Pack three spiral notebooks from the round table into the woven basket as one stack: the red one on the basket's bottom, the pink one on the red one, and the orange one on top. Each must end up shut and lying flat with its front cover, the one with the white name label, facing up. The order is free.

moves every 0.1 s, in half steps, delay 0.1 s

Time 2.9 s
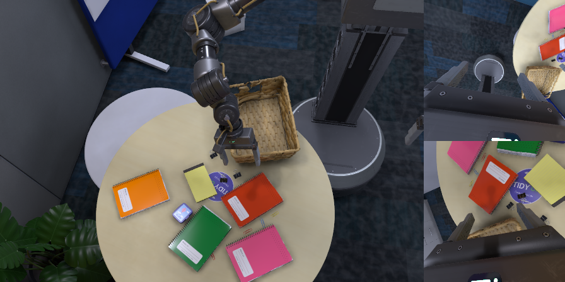C562 R509753362520591465404525511094e482688448 L618687345500600500401500517110e670589374

R533546411489436527500
R529548423489440525500
R521546442489448521500
R515544459490454517500
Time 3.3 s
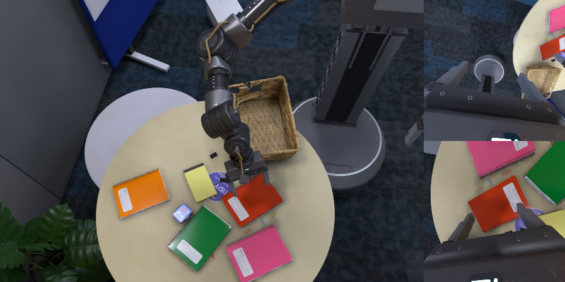C562 R515763345519593467406508467094e492693429 L618687345500600500401500517110e670589374

R507530479493470511500
R503514492
R500502498
R500500500498500500500
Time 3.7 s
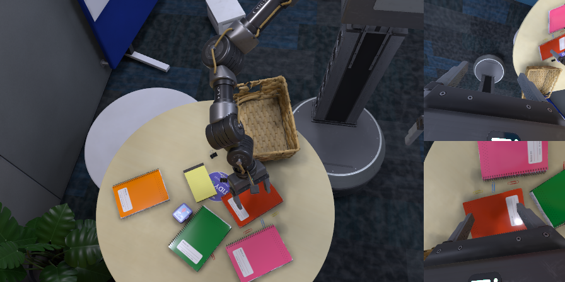C562 R517768341519593467413500450094e496694423 L618687345500600500401500517110e670589374

hold
hold
R502530500
R504560500
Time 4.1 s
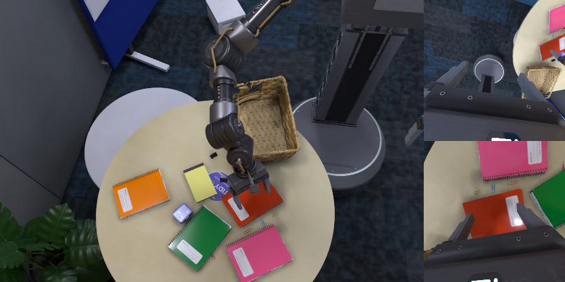C562 R517768341519592466413500450094e496694424 L618687345500600500401500517110e670589374

R504564502
R500546500
R500524500
hold
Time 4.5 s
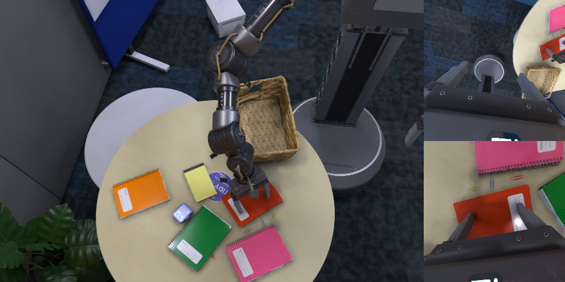C562 R517779341519592467413500450094e499698423 L618687345500600500401500517110e670589374

hold
hold
R517510512502508500500
R534512522502518500500
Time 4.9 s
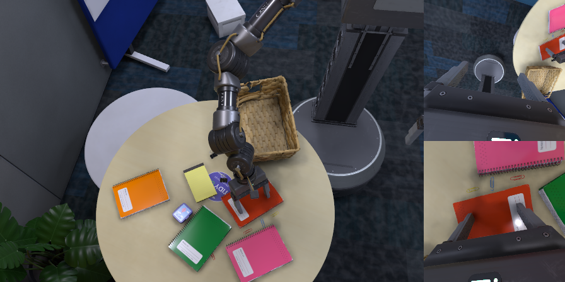C562 R517779341519592466413500450094e499698423 L618687345500600500401500517110e670589374

R549514530502526500500
R555514531502530500500
R561514531502532500500
R563514530502532500500
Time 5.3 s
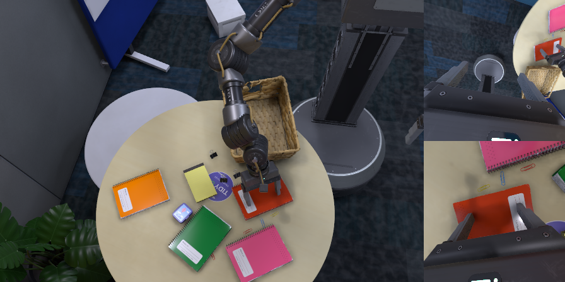C562 R526779346513592463405500467094e499702429 L618687346500600500401500517110e670589374

R563514526502534500500
R562514519502534500500
R561512513502534500500
R555512509502534500500e547538493
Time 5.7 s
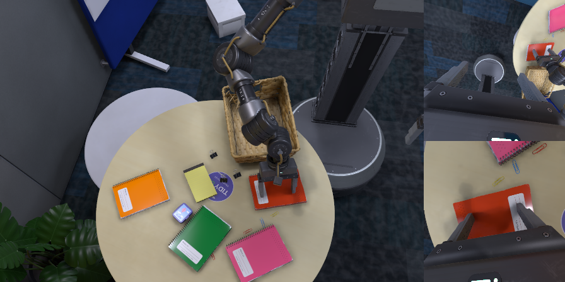C562 R538779350504592461400500491094e503708431 L618687346500600500401500517110e670589374

R552514502502534500500
R549514496502534500500
R548514487502532500500
R546514481502534500500
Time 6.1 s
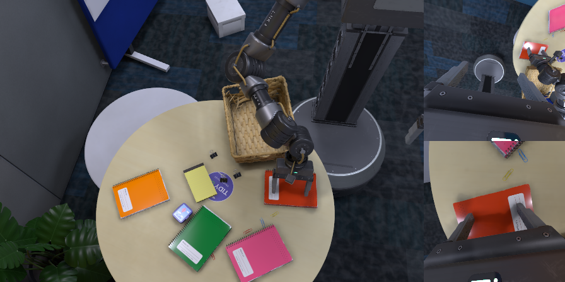C562 R548779349494592461401500514094e512715429 L618687346500600500401500517110e670589374

R543514477502534500500
R541514473502534500500
R540514468502534500500
R542514467502534500500
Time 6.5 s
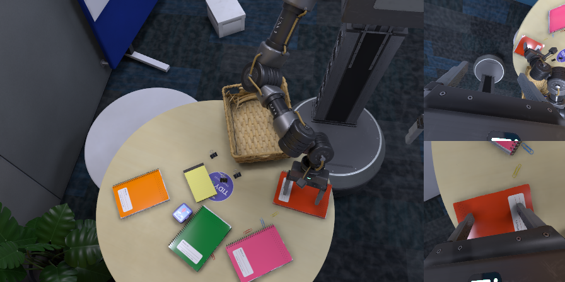C562 R556779344486592464407500537094e524719422 L618687346500600500401500517110e670589374

R542514471502532500500
R543514475502530500500
R542514485500526500500
R539510493500520500500
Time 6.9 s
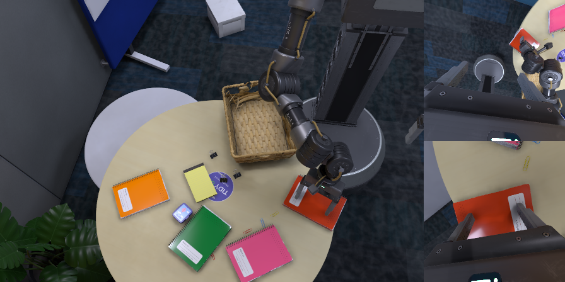C562 R565779338478592468417500556094e537720415 L618687346500600500401500517110e670589374

R526490499502512500500
R514470500500510498493
R512454497487526494500
R524454503473546491493
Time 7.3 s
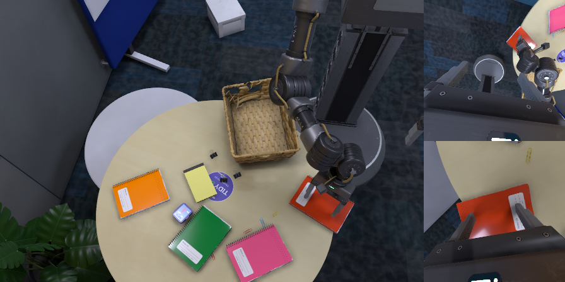C562 R569775338476592469423501564087e546722414 L618687345500600500401500517110e670589374

R537468508463558488500
R547482512461558485496
R550496516462556481500
R552502516464552480496
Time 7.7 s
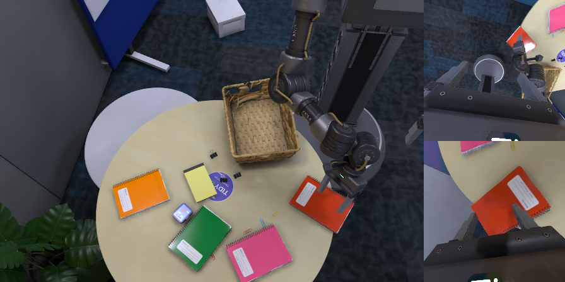C562 R577770339470586458454526585078e546724417 L618687345500600500401500517110e670589374

R548504520464550480500
R546504521464548480496
R546504523464548478500
R542508523465548476500
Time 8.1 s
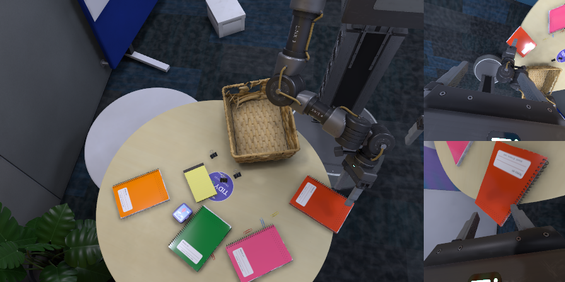C562 R587770343465578448491552585070e543721414 L618687345500600500401500517110e670589374

R536512520463546473500
R527516513465544476500
R514520502468538478500
R503524492474530481500
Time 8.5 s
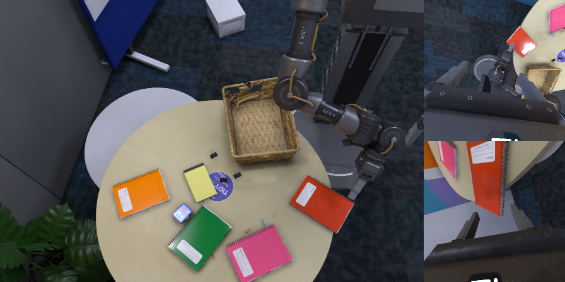C562 R594773347459570441526571566070e545717407 L618687345500600500401500517110e670589374

R497516492483518488500
R498506496
hold
hold
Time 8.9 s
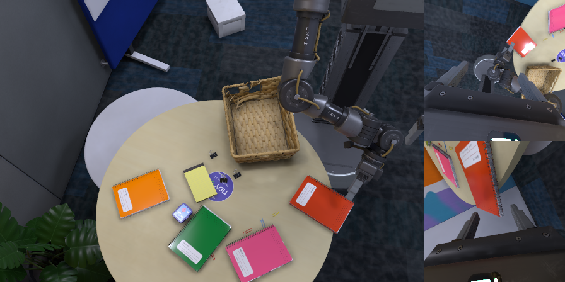C562 R594776345457567439538575555070e548715404 L618687345500600500401500517110e670589374

hold
R484522480500502500500
R472542463500506500500
R468544460
R481530474500502498460
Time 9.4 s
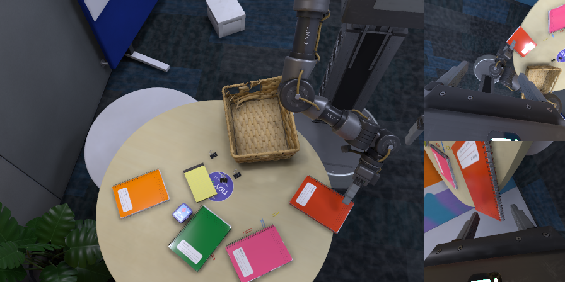C562 R590780342456567440539575554070e549715404 L618687345500600500401500517110e670589374

R491510487500500498460
R498494498500498500460
R500492502500498500460
R500496500500500500463
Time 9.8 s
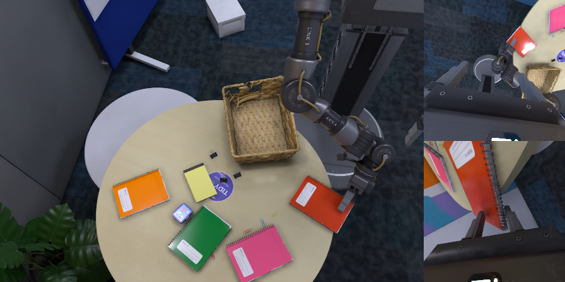C562 R588783338456567440540574554038e549714404 L618687345500600500401500517110e670589374

hold
hold
hold
hold
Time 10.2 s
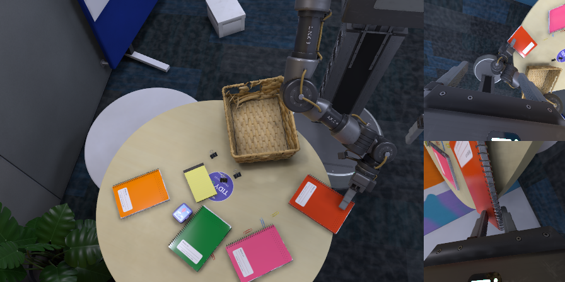C562 R588781338455564438538577552029e549713402 L618687346500600500401500517110e670589374

hold
R498484500
R495454495
R488434484
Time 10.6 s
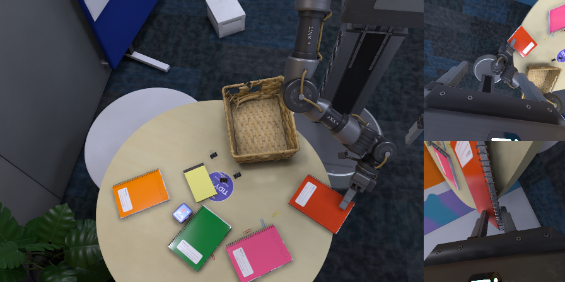C562 R588779338454564438538577551027e549713402 L618687346500600500401500517110e670589374

R480432478507496495500
R477432487506484497500
R477434507506468497500
R471434527504454498500
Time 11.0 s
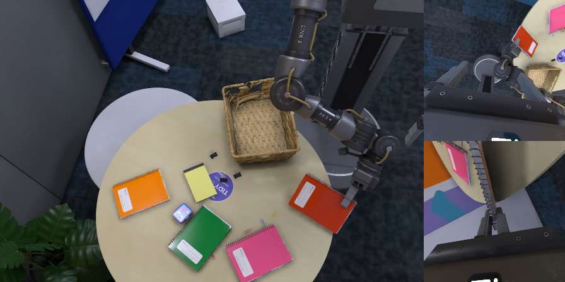C562 R585765335458566437537575555011e540711403 L618687345500600500401500517110e670589374

R465440542504444498500
R457446553504438498500
R453452561502438500500
R450456567500436500500e367432569
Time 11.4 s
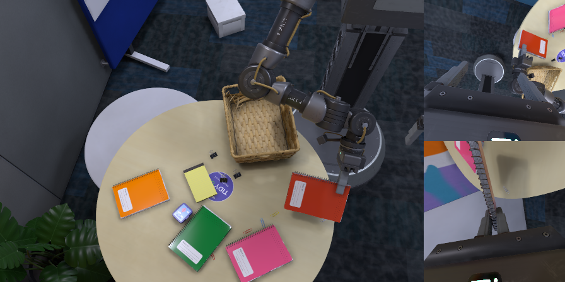C562 R578753342485568429515573567011e517708414 L618687345500600500401500517110e670589374

R447460572500436500500e366412575
R442466582502434500500
R439468588502436502500
R437470593502436502500
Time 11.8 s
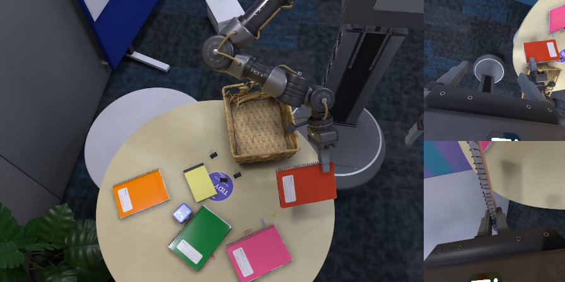C562 R567744357517569429484573567011e491693430 L618687345500600500401500517110e670589374

R434470597500434500500
R434474603500434500500
R431474607502436500500
R431478611502436500500
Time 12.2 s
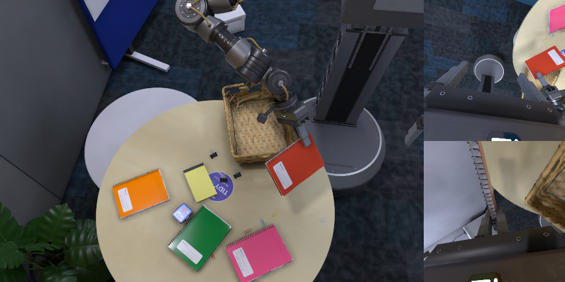C562 R554738377546569444455572553011e475673454 L618687345500600500401500517110e670589374

R426480614502436500500
R428484618502436500500
R428488618502438502500
R435494611502440502500
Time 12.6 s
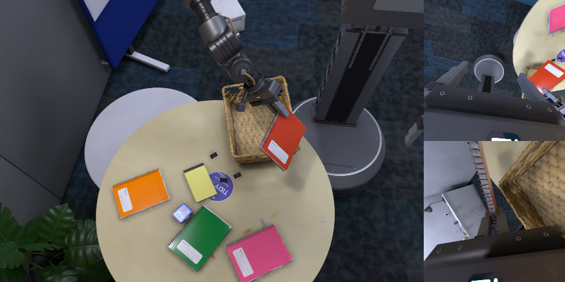C562 R540734400565570471436571529011e470657471 L618687345500600500401500517110e670589374

R440498600502442502500
R452504579502450502500
R463506558500460502500
R480506532500476500500
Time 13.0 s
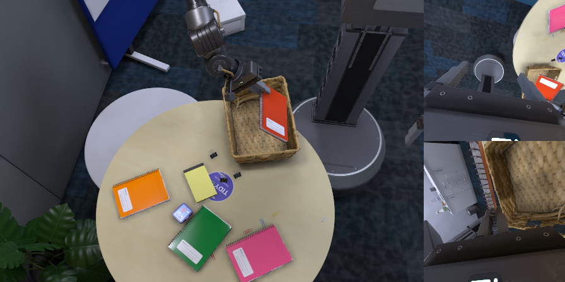C562 R528734420570571498429570502011e470651476 L618687345500600500401500517110e670589374

hold
hold
hold
R498532500
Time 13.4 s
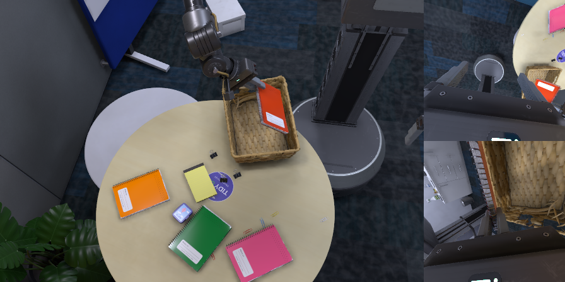C562 R526734424570571505429570494011e470652475 L618687345500600500401500517110e670589374

R496566500500498500500
R496590500
R496592498
R498584498
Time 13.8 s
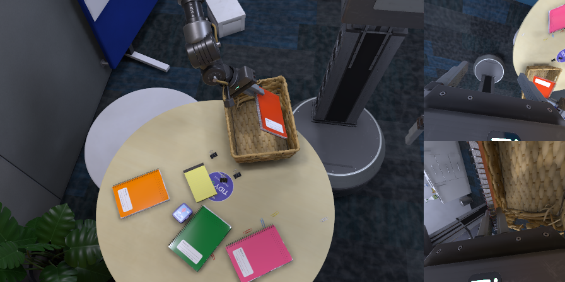C562 R525745424570571506429570494011e471658471 L618687345500600500401500517110e670589374

R502572500
R502550500e505520478
R502534502500500502525e504512486
R500514500497500506500
